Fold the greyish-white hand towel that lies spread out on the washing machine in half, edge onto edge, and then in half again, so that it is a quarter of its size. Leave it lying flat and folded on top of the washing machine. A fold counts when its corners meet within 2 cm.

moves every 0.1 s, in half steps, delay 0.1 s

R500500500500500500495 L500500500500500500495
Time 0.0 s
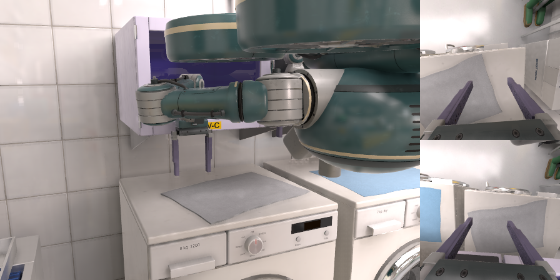C511 R562548507500600500407500463080e613510503 L487568479500600500407500463080e473516426

R504510498502494504500 L504500498503506499500
R513526495504482512486e544510506 L509502494509518501486
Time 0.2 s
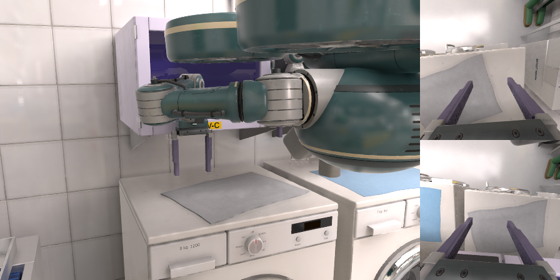C511 R562548507500600500407500463080e613510503 L487568479500600500407500463080e473516426

R524546490508470520500e580514507 L515504489513530502500
R500500500500500500488e500502500 L501500498500500500481
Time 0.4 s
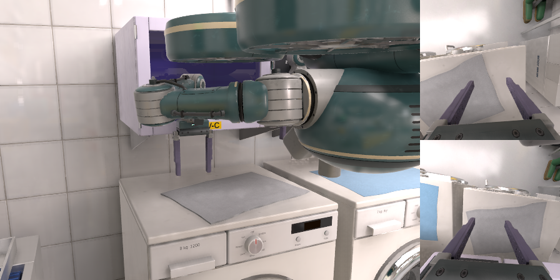C511 R562550506497600501409498459068e616511504 L488568479500600503405501468075e473516424

Re463494497
hold
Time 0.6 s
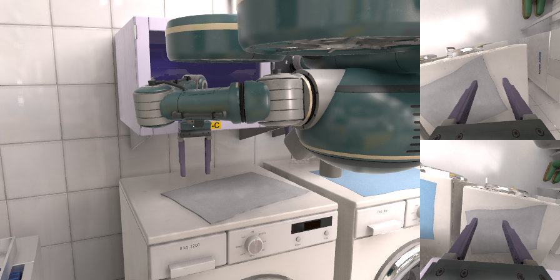C511 R563551506495600502410496457056e621512504 L489569478500600503405501469056e472516423

L500502500
hold
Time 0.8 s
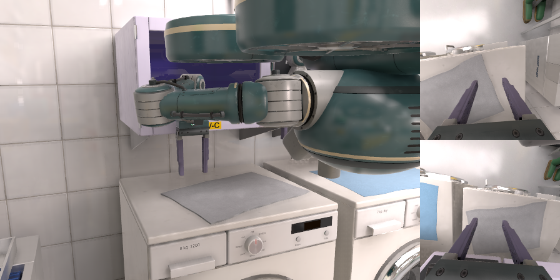C511 R563550506497600501409498459056e616511504 L488569479500600502405501468056e473517424

R500500500500500500492 L499500502500500500493
R501528498502492504500e518508502 L503512499504508501500
